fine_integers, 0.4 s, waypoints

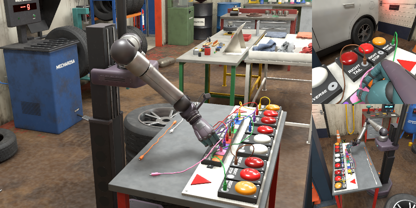R 556 -192 75, 54 29 -79, 50 -86 2, 0, tips 16 39 124, 16 56 125, 6 44 68, -10 40 61, -21 39 55. Base. Camera 877 -1640 764, -37 87 -33, 92 38 -2
55599,-19218,7459,-27355,-7490,-9526,0,1625,3859,12412,1621,5617,12534,624,4368,6843,-975,4015,6082,-2085,3923,5519,0,0,0

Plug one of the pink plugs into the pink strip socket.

55338,-19110,6059,-27562,-7700,-9735,15,1582,4600,12222,1685,4848,12362,625,4467,6473,-969,4109,5819,-2107,4020,5257,-64,24,-2
